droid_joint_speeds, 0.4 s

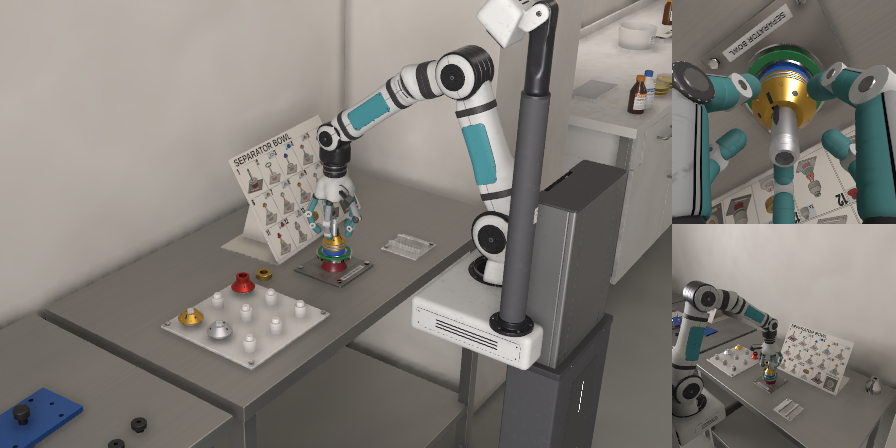R joints 1 15 113 0 52 -3, 532 -4 989, 0 0 -100, 100 5 0, 65, tips 0 -41 146, 38 -12 147, 24 33 146, -24 32 146, -38 -13 146. Torso joints 661. Base. Camera -699 1648 2007, 54 -72 -44, -80 -60 1

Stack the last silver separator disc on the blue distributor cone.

[-0.19, -0.34, 0.06, 0.02, 0.07, 0.04, 0.56, 0.000, -0.007, 0.000, 0.007, -0.004, 0.000, 0.006, 0.006, 0.000, -0.007, 0.008, 0.000, -0.007, -0.002, 0.000, 0.000, 0.000, 0.000, 0.000]
